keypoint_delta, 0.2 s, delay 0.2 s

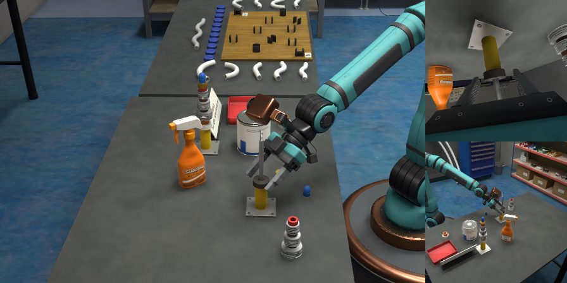R 89 871 1210, -67 62 -42, 53 0 -85, 72. Camera 967, -2 53 85, 100 4 0

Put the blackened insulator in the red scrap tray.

R500500500522500466479499534
